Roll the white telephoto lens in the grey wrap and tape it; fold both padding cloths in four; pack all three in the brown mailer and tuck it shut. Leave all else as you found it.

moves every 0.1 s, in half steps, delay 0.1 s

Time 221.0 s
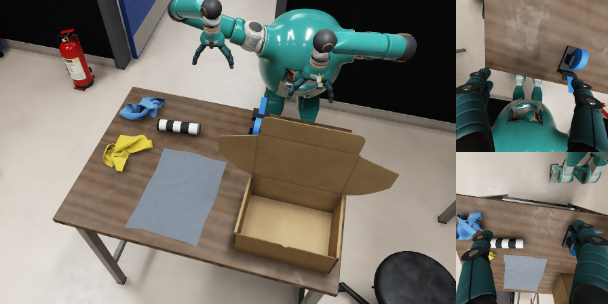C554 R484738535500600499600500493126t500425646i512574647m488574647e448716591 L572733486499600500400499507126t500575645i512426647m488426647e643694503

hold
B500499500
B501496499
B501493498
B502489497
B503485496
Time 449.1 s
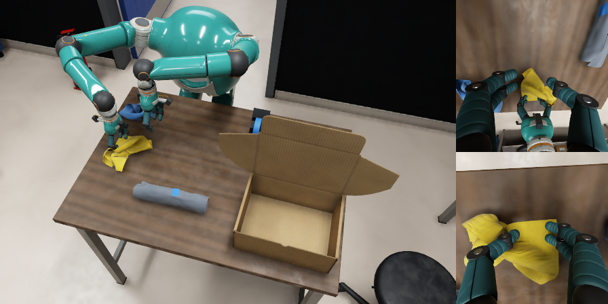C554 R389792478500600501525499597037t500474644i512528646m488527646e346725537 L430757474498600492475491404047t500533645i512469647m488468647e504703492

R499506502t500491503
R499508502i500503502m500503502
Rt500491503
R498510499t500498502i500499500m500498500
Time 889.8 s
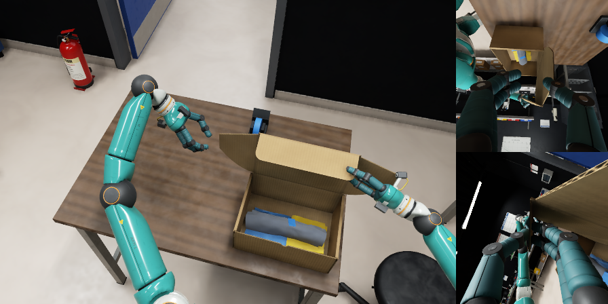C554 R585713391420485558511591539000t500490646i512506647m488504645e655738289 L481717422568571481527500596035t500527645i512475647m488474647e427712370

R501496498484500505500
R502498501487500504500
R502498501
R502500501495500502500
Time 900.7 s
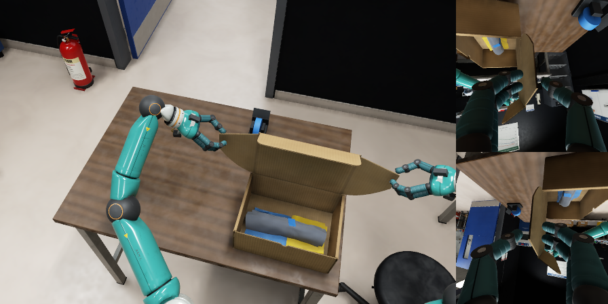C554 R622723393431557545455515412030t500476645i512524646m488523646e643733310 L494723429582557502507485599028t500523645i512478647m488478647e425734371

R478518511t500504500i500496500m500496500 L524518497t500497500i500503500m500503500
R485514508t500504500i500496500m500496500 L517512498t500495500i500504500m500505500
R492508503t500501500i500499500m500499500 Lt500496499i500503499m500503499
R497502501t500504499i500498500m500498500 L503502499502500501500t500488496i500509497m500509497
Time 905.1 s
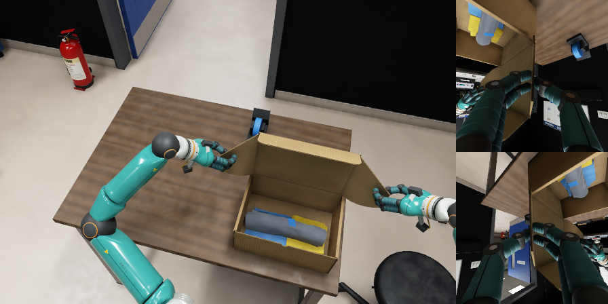C554 R608726382456563564418500443000t500492645i512508646m488508646e651736289 L500726412572563531460500592000t500508645i512493647m488493646e410735359

R488500494499506502500e503508504 L508498488500494500500i500508496
R491500495497504501500 L506498492500496500500
hold
R496500500500500500500
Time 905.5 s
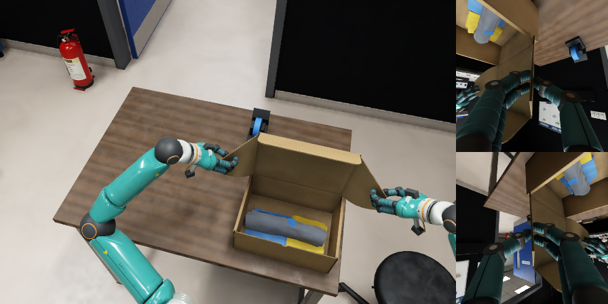C554 R606726380458563565415498447000t500492645i512508646m488508646e651737289 L501726410570563534455501589000t500508645i512493647m488493646e410734359

hold
hold
R500500500
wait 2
R496500498 L502500496500498500500
R495500497500502500500 L503500495
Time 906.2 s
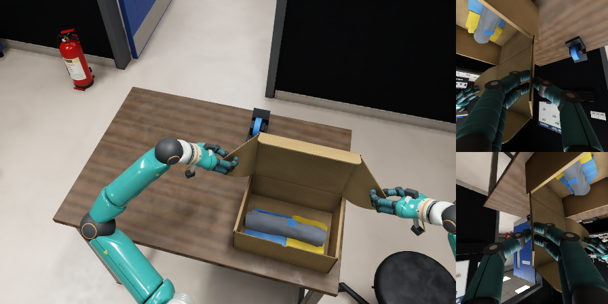C554 R606726380458563565415498447000t500492645i512508646m488508646e651737289 L501726410570563534455501589000t500508645i512492647m488493646e410734359

R491500495499504502500 L505498494498496499500
R488500496499506502500 L506498492498494499500e504504506
R488500496499508502500 L508500488498494499500e502506505
R488500494499510502500 L509500487498492499500e503502504
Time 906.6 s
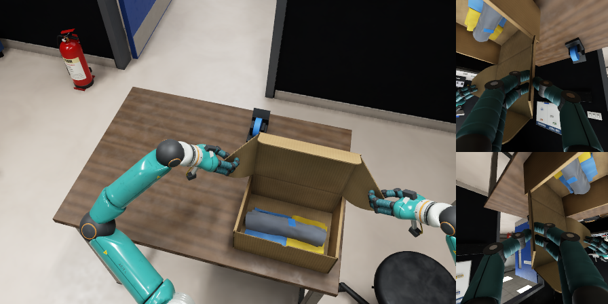C554 R604726380459563566414497450000t500492644i512508646m488507646e651737289 L502726409569563536452502588000t500508645i512492647m488493646e410734359

R483500494499510502500 L512500486498490499500e504498502
R481500493498510504500 L513498484496490498500
R480502494498512504500 L513500484496488498500i500509495m500507497
R480502494499512502500 L513500484497488496500
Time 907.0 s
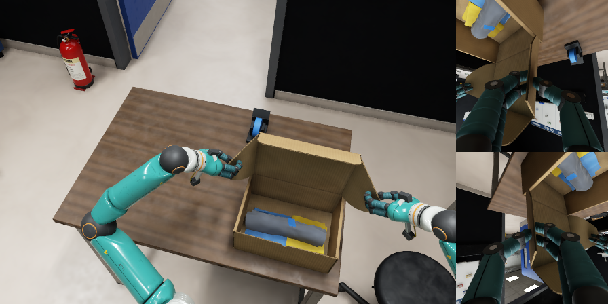C554 R601726378463563569410495456000t500493644i512508646m488507646e651737288 L504726406567563540446505584000t500508645i512492647m488493646e410734359

R480502494499512502500t500509496i500491496 L514500485499488497500
R481502497499512502500 L514500487499488497500
R481502497501512503500e499500511 L514500487498488499500e511498510
R483502498501512503500 L514500487498488499500e511500513
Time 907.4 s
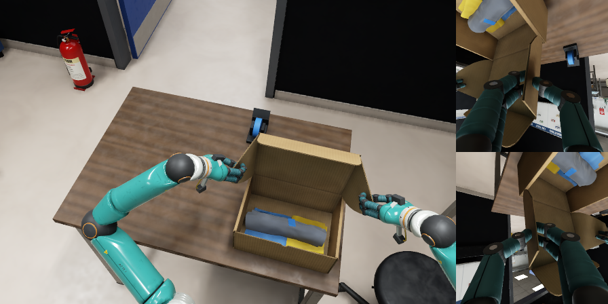C554 R597726377469563571407493465000t500493644i512509646m488507646e650736289 L507726403564562545438507578000t500508644i512491646m488493646e411733359

R483502498499512502500 L514500489499488497500
R481502497499512502500 L514500489499488497500
R480502499501512503500 L514500489499488497500t500491496i500511495m500506497
R483504498501512503500 L515500488501488498500
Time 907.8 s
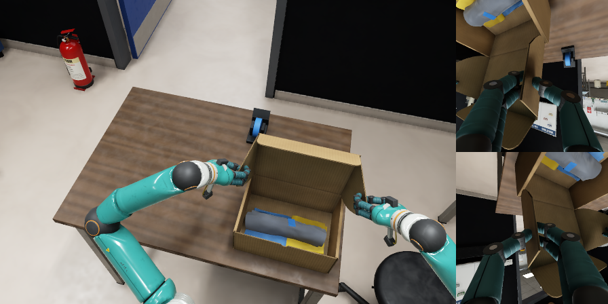C554 R594726377474562574404492474000t500493644i512509647m488507646e650735291 L509726401561562550431509572000t500507644i512491647m488493646e413733361

R481504497501512503500 L518502487499488497500e518496514
R479504498501512503500e494498520 L518502487499488497500e520498517
R479504501500512504500 L519502489499488497500
R479506501500512504500 L519502489499488497500
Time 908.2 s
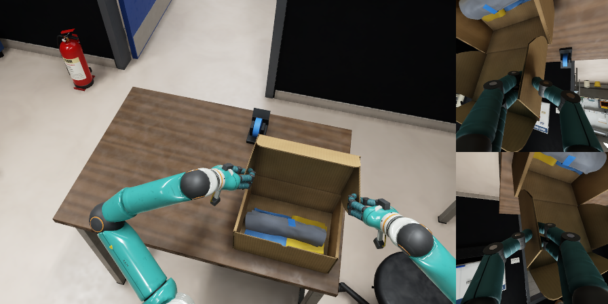C554 R590726376480561577402490483000t500493644i512509647m488507646e649734293 L513727399557561556425511565000t500508644i512491647m488493646e416731363

R480506499501512503500i500489495m500494497 L518504487500490496500
R481508497501512503500 L514506487500490496500i500513494
R484510496501510503500 L510508485499490497500
R488512494500508504500 L506510483496492498500
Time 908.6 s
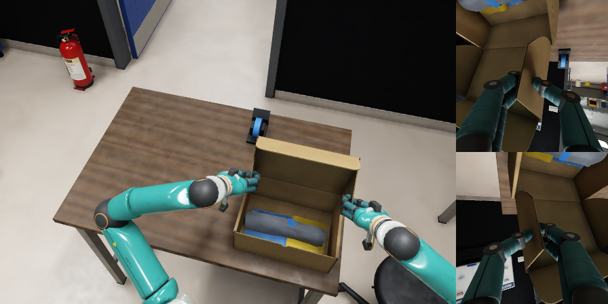C554 R586727376485560579401487491000t500493644i512509647m488507646e648732296 L515727397554559560420513559000t500507644i512490647m488493646e419730365

R489516490499504506500 L503514481495496497500e503508508
R491518486497500505500 L500518482495500497500e496514507
R493520487497500505500 L499518484495502497500e493510501
R495518488t500507498i500488494 L498518486e492508498
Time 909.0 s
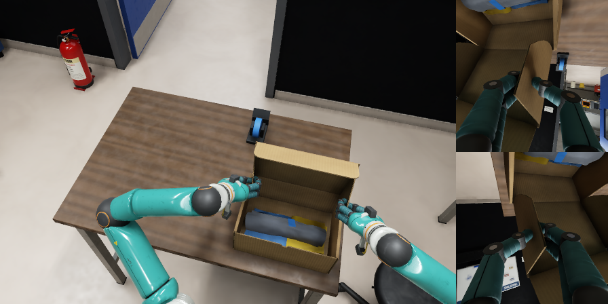C554 R583730373487559580401483496000t500493644i512510647m488508646e648732296 L516730393552559561418516554000t500507644i512490647m488493646e420730366

R498516490496500503500 L499516488496500498500
R499512493 L500512491
hold
Lt500492497i500514493m500506498
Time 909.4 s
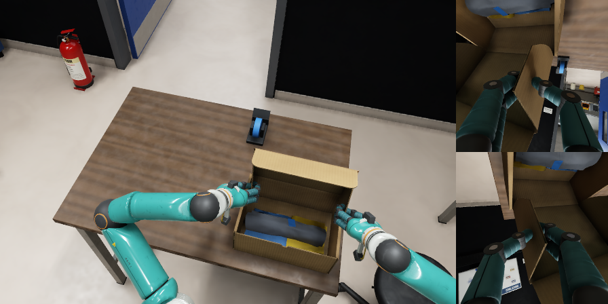C554 R582733371486559579402481497000t500493644i512510647m488508646e649733294 L516732390553559561418519554000t500507644i512490647m488493646e419731365

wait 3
R500506500499498502500i500487493 L501506498497502501500
L499508497
R499508497 L500510496
R500510496 L500512496
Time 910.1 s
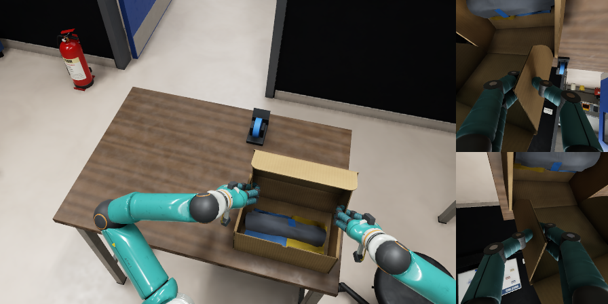C554 R582733370485559579402481496000t500493644i512510647m488508646e649734293 L516733390553559560418519554000t500508644i512490647m488493646e418732365

R498514495497498501500 L499514493497502501500
R498516495 L497516492i500515492m500505498
R497518492 L497518492497502501500
R498518490498498504500 L498520490497504501500
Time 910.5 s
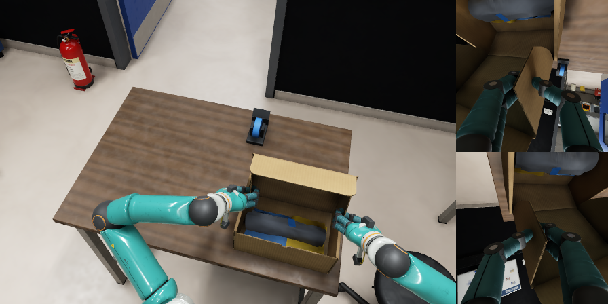C554 R582736369485560579402480496000t500493644i512510647m488508646e650735292 L515735388554559560418520554000t500508644i512490647m488493646e417732365

R498520490 L498522490
R499520493 L498524490496502500500
R499520493497498501500 L497524492496502500500
R499520493496498503500 L497524492
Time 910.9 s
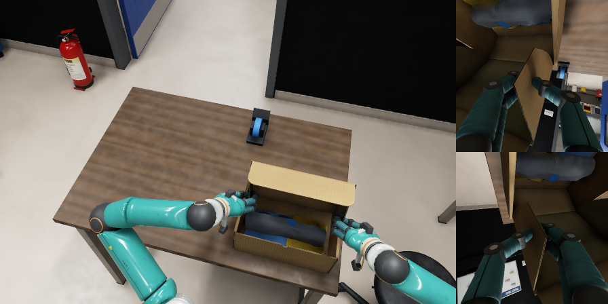C554 R581739366483560578402479495000t500493644i512510647m488508646e651736289 L515738386555560559419520555000t500508644i512490647m488493646e415734363

R498522495 L499524493496504500500
R498522495497498501500 L499524493
R498522495497498501500 L498524495495502502500
R500520496496498503500 L498524495
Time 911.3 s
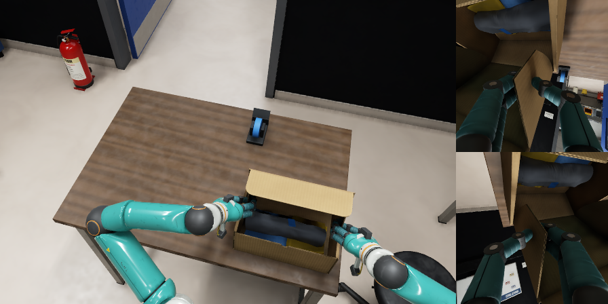C554 R581743364482561578403478495000t500493644i512510647m488508646e652738287 L514743384556560557420522555000t500507644i512490647m488493646e413735362

R500520496496498503500i500486492m500494498 L498524495
R499518497 L499522497497504501500i500516491
R501514498497498501500 L499518497
R500512500 L501516498496502503500
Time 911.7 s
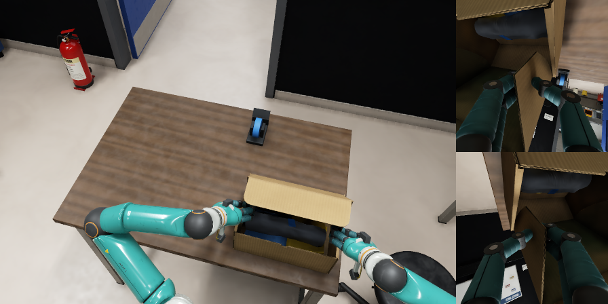C554 R581747363481561577403477494000t500493644i512510647m488508646e652739284 L513747382556561556420523555000t500507644i512490647m488493646e411737361

R500510500 L501514498
R500506500 L502510501497502501500
R501504503 L502508501
hold
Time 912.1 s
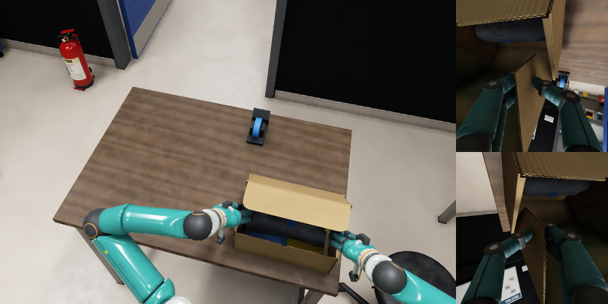C554 R581749362480562576403476494000t500493644i512510646m488508646e653739283 L513749382557561555420523556000t500507644i512490647m488493646e410737361

Lt500493498
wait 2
R499504502 L501508503
R500506500 L499510502
R500510500 L500514500
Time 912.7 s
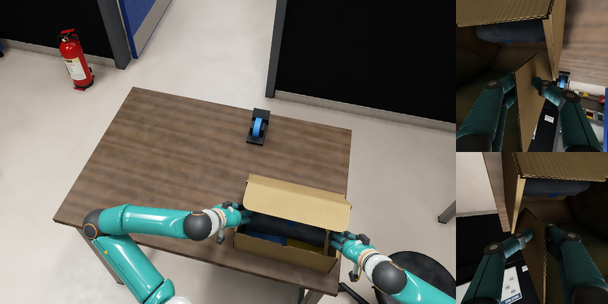C554 R581750362480562576403476494000t500493644i512510646m488508646e653739283 L513749382557561555420524556000t500507644i512490647m488493646e410737361

R500512500 L501516498
R498514499 L500518500
R498514499 L500518500
R499512502 L502516501
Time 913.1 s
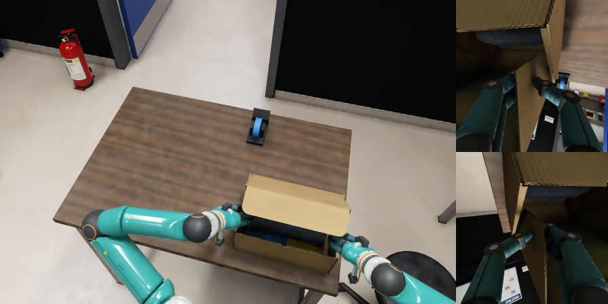C554 R581751362480562576403477494000t500493644i512510646m488508646e653740282 L513751381557561555420524556000t500507644i512490647m488493646e409738360

R499508502 L502512501
hold
hold
R501502503 L501506503
